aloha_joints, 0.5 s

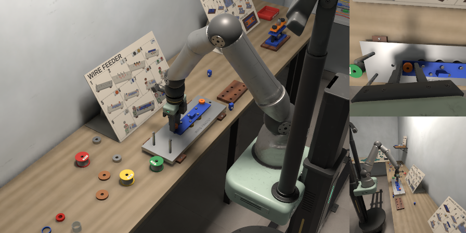R joints -39 29 -36 126 30 34 152, 437 54 67, 0 0 -100, 15 -99 0, 35. Torso joints 502. Base. Camera -342 1155 1201, 45 -63 -63, -82 -58 0
[-0.674, 0.499, -0.628, 2.201, 0.527, 0.592, 2.648, 0.32, 0.502, 0.000, 0.000, 0.000]

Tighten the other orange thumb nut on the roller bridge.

[-0.489, 0.455, -0.410, 2.201, 0.339, 0.546, 1.933, 0.32, 0.502, 0.000, 0.000, 0.000]
